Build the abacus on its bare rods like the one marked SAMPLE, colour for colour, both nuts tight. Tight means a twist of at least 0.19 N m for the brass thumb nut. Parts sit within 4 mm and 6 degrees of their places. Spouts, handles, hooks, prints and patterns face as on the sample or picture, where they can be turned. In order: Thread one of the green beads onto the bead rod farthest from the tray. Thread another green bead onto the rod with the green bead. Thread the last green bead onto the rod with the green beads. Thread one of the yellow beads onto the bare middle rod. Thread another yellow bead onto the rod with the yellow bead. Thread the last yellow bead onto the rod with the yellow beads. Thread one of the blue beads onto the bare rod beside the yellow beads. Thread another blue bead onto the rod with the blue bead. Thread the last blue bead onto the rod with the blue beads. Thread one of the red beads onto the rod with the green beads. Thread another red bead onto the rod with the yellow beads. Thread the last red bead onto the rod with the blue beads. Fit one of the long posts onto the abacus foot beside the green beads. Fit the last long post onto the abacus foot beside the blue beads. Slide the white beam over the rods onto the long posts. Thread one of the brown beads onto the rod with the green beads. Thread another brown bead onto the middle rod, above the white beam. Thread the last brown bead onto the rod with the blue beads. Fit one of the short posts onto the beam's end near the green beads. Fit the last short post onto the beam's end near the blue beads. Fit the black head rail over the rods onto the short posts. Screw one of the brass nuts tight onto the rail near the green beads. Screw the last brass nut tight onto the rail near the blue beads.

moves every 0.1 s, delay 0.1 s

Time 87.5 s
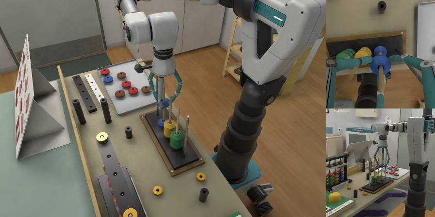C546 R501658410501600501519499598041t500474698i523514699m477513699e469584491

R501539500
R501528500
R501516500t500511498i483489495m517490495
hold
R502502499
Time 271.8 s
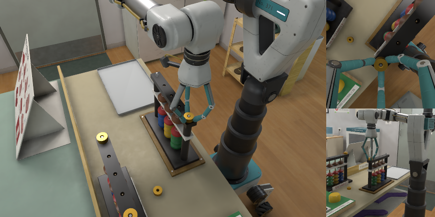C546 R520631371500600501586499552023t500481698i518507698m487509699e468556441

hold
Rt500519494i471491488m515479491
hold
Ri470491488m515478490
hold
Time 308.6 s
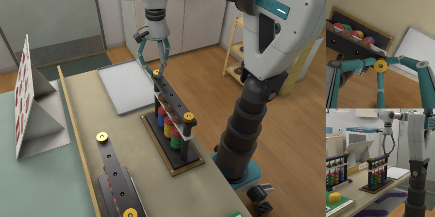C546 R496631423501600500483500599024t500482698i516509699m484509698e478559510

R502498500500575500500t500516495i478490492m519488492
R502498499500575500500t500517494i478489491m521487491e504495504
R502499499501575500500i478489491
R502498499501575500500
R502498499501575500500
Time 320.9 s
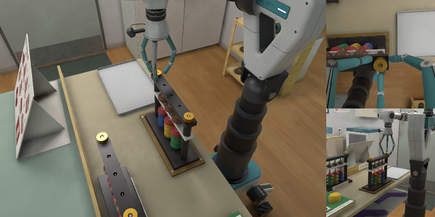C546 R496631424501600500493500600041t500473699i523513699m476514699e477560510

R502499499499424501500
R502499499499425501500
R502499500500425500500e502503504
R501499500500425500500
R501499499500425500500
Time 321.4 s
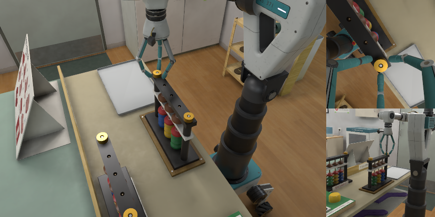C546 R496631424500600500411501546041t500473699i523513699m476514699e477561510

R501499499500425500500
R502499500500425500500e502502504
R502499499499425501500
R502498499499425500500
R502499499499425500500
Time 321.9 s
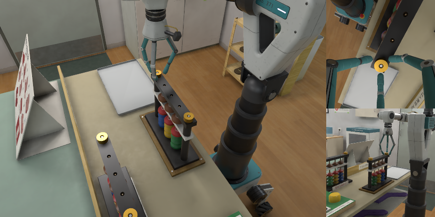C546 R496631424500600499415500448041t500473699i523513699m476514699e477562510

R501499500500425500500e502503503
R501499499500428501500
R501499499500447501500
hold
hold
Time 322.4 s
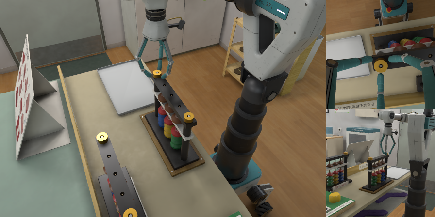C546 R496631424500600500483500402041t500473699i523513699m476514699e477563510

R502499500500496500500
hold
hold
hold
Rt500505500i497498500m504498500
hold
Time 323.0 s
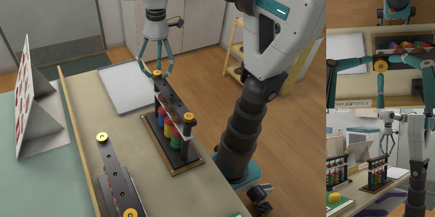C546 R496631424501600499486500401041t500473700i523513699m476514699e477563510

Rt500505500i497498501
Rt500504500i497498501m504498501
Ri496498500m503498500
Rt500510497i487493496m512493496
R501499499500512500500t500514496i484491494m516490494
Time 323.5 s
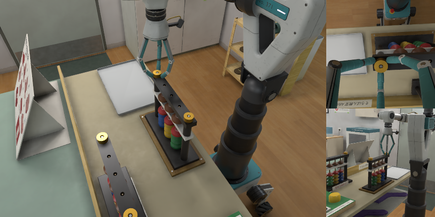C546 R496631424501600499486500401028t500481699i518510700m482510700e477563510

R501499499500533500500t500509497i489494496m511493496
R501498499500553500500e503498503
R501498499501565500500i490496497
R501498499501569500500t500507498m509493497e502495503
R501499499500571500500t500508498i489496497m509492497
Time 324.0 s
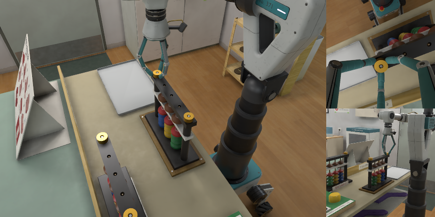C546 R496631424500600500437500422025t500482699i517509699m484511699e477562510

R501498499500571500500
R501498500500572500500t500509497i487495496m510491496
R501499500500572500500t500510497m511491496e503496504
R501499500500572500500
R501498500500572500500
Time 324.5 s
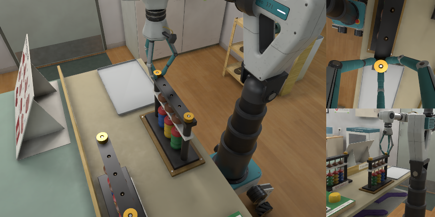C546 R496631423500600499400501509025t500482699i517509699m484510699e477561510

R501498500501572500500i487496496m510492496
R502498500501572500500
R502498500501571500500t500509497i488496496m509492496e502497504
R502498500500571500500
R502498500500571500500
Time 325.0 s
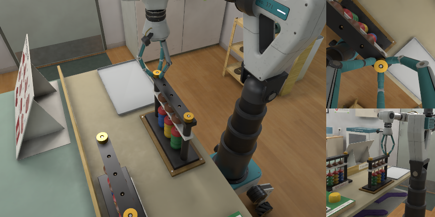C546 R496631423500600500451500587025t500482699i517509699m484510699e477560510

R503499499500572500500t500510497i487496496m511491496e502498504
R503499499500572500500t500512496i485496495m512490495
R503498499500563500500i483496495m512489495
R503498499500547500500m511488495
R503498499500532499500t500512496i481496494m511486495
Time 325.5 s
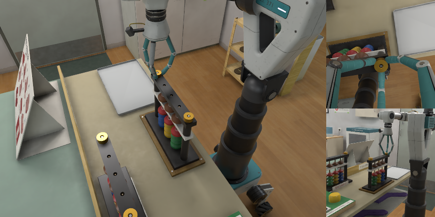C546 R496631423500600499541501591024t500482699i518507699m485511699e477559510

R502498499500523499500i480498494m510485495
R502498499500520500500
R502498499500518500500i480499494m509485495
R503498499500518500500
R503498499500518500500i480501494m508484495
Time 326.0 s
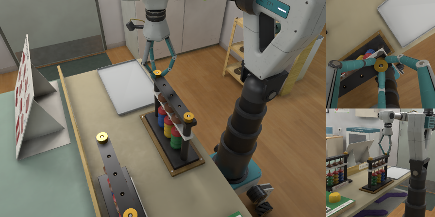C546 R496631423500600499568500574024t500482698i518506699m486511699e477560510

R503498499500518500500
R502498499501518500500
R502498499501518500500i477501494m508482495
R503498500500518500500t501512496i476502493m510485494
R503498500500518500500
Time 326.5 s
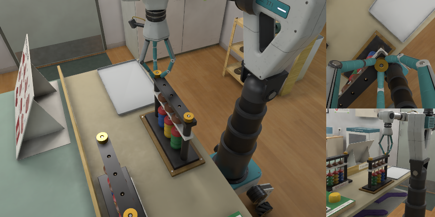C546 R495631423500600500583500556023t500483698i519506699m485508699e477560509

R503498500500518500500
R503498500500518500500t501513496i474503492m511486494
R502498500500518500500t501513496i473503492m512485494
R503498500500518500500t501513496
R503498500500518500500t501513496
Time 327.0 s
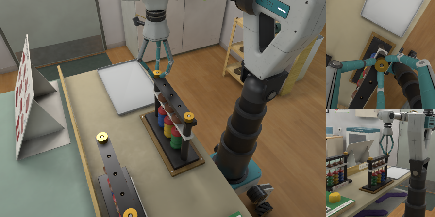C546 R496631423500600500594500535023t500483698i519506699m485509698e477560509

R503498500500518500500t501512497i474503493m511485495
R502498500500518500500t501511497i475503493m509484495
R503499500500516500500t501510497i476504494m507484495
Rt501508497i480505495m504486496
Rt501506498i483505496m503489497
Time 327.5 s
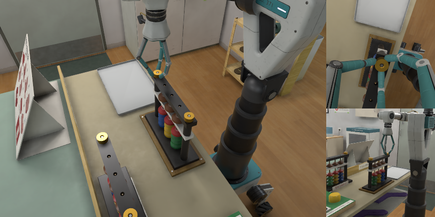C546 R496631423500600499599500513023t500484698i520504699m486509698e477560509

Rt501506499i485505497m503491498
Rt501509498i479505495m507489497
Rt501512497i476504494m509488496
Rt501508497i486498496m506491497
Rt500502499i494501499m502497499
Rt500499500i500501500m499500500
Rt500499500i501502500m498501500
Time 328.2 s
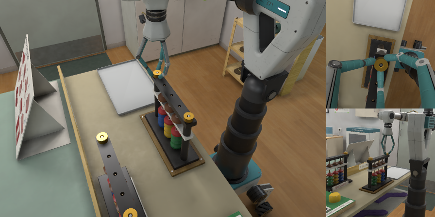C546 R496631423500600499599500510026t500481699i521503699m485509699e477560509

R502498500t500499500i501503500m498501500
Rt500498500i501503500m497501500
Rt500495500i504504500m495503500
Rt500491500i504507500m493504500
Rt500493500i503507500
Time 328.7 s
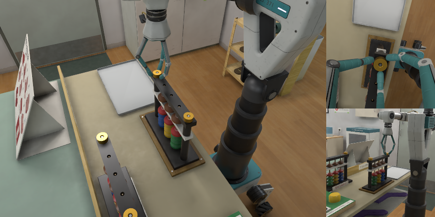C546 R496631423500600500600500510039t500473699i525509699m479512699e477560509

Rt500497500m496503500
Ri500502500m498502500
Rm499501500
Rm500500501
Ri500501500
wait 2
R501499500500484500500
R501499500500467500500
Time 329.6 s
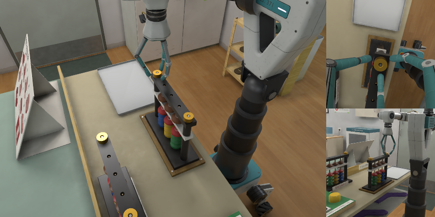C546 R496631423500600499599500510046t500470699i526515699m475515700e477560509

R501499500500454500500
R501499501500448500500
R501499501500447500500
R501499501500449500500
R501499500500463500500
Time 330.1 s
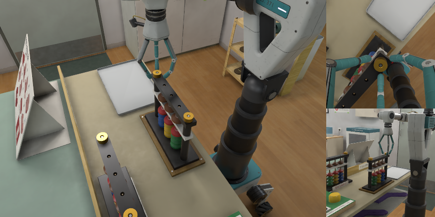C546 R496631424501600500575500566046t500470699i526515699m475515700e477562510

hold
R502499499500491500500
hold
hold
hold
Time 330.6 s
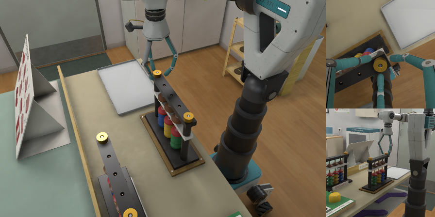C546 R496631424501600500555500583046t500470699i526515699m475515700e477562510

hold
Rt500505500i496498500m505497500
Rt500511500i491495500
Rt500505501m505497500
Rt500504500i497498500m505497500
Rt500505499i496498499m506497498
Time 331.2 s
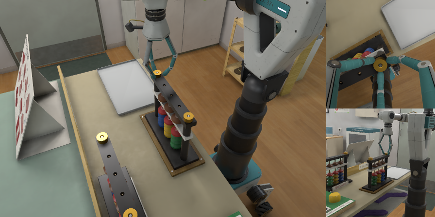C546 R496631424501600500555500583030t500478700i518510699m481511700e477562510

Rt500517495i482490494m519489493
R501499499500503501500t500524491i472484488m527484488
R502499499500508501500t500521492i475485489m525485489
R502499499500512500500t500518494i478487491m522487491
R502499500500515500500t500517495i479488492m521487492
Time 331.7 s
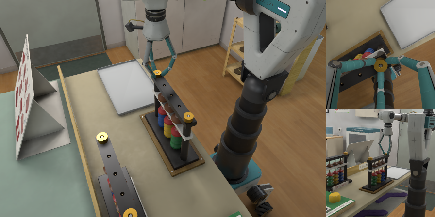C546 R496631424500600500560500580023t500482698i516508699m485510698e477562510

R502499500500516500500t500516495i478489492m520487492
R502499499500517500500t500517494i476490491
R502499499500517500500t500516495i477492492m517486493
R502499499500517500500t500515495i477495492m514486493
R502499500500517500500t500514496i477496493m512486494
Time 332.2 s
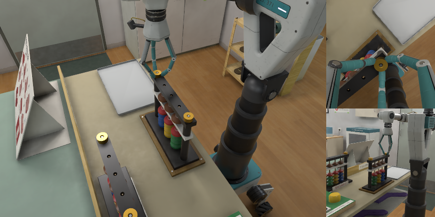C546 R496631423501600500576500565024t500482699i519506699m488511698e477562510

R502499500500517500500t500513496i477498493m509485495
R502499500500518500500i476500493
R501499500500518500500m507484495
R501499500500515500500i474500493m506483496
Rm504482496e504483504
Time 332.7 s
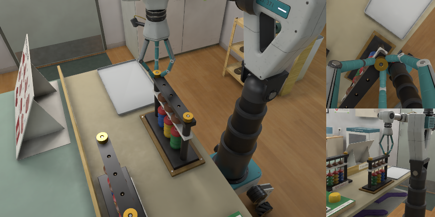C546 R496631423501600499589500546024t500482699i521506699m490512698e477563510

Rt501513496i473502493m503481496e504482504
R501499501500503500500
Rt501512496i475503493m502481496e504486505
Rt501511496m501482496e503487504
Rt501511497i476503494e503488504
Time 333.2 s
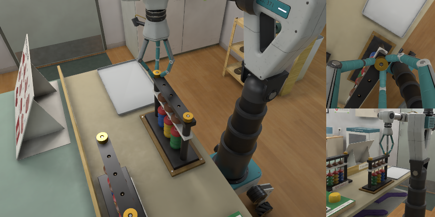C546 R496631423501600499590500543024t500482698i521506699m490512698e477561510

Rt501512497i475503494m502482496e503490504
Rt501515496i469501491m504479495e503490504
Rt501515495i470502491e503491504
Rt501513495i472502492m504480495e502492503
Rt501512496i475503493m503482496e502493503
Rt501512496e502493503
Rt501509497i484497495m502487497e502493503
Rt500503499i493501499m501495499e502493503
Rt500499500i500501500m499500500e502493503
Rt500499500i500502500m499501500e502493503
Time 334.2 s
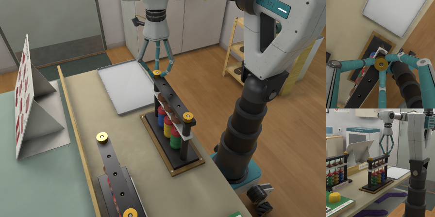C546 R496631423501600499590500543026t500481699i522505699m489512698e477560510

R501499501t500499500i500502500m498501500e503493503
Rt500499500i501502500m498501500e502493503
Rt500495500i504504500m493502500
Rt500491500i504506500m489502500
Rt500493500i502505500m490502501
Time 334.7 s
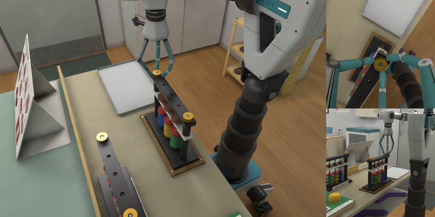C546 R496631423501600499591500542036t500475699i525509699m483514698e478559510

Ri500503500m494501501
Rt500500501i500502501m498500501
hold
Ri500501500m499499500
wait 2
R502485499t500495500i504503500m495503500
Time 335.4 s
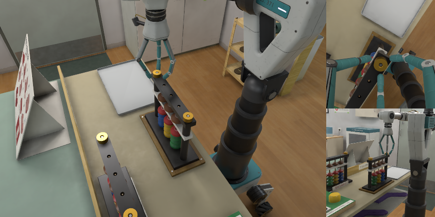C546 R496631423501600499591500542046t500471700i526515699m474514699e478559510

R503471500t500489500i509505500m491506500
R507457501t500489500i509505500m491506500e505481504
R513450504e506477505
R521448508501500500500e507476505
R528450511m499500500
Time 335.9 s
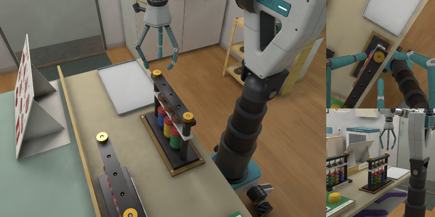C546 R499616425500600499591500542069t500459700i535520699m465521699e479552510

R529458512
R526465511501500500500
R518477507501500500500
hold
hold
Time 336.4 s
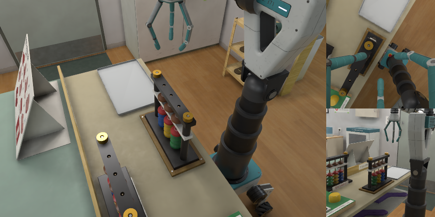C546 R507604429500600500591500542070t500458700i535520699m464521699e480546511

hold
hold
hold
hold
hold
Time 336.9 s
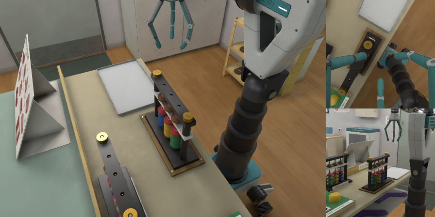C546 R507603429500600500591500542070t500458700i535520699m464521699e480546511

hold
hold
hold
hold
hold
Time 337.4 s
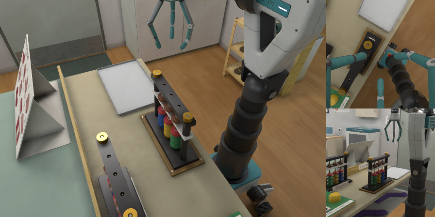C546 R507603429500600500591500542070t500458700i535520699m464521699e480546511

done
